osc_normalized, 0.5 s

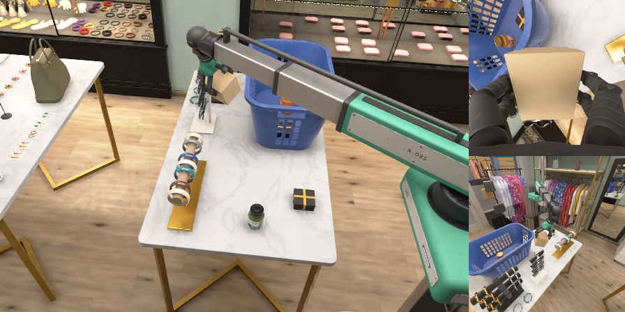R 717 -611 335, -26 -35 -90, 54 72 -43, 85, tips 18 -52 147, 18 50 147, -18 50 147, -18 -51 146. Camera 560 616 1135, 5 -72 -69, -99 -10 3

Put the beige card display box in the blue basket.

[-0.260, -0.352, 0.246, -0.470, 0.131, -0.257, -0.12, 0.000, 0.000, 0.000, 0.000, 0.000, 0.000, 0.000, 0.000, 0.000, 0.000, 0.000, 0.000]
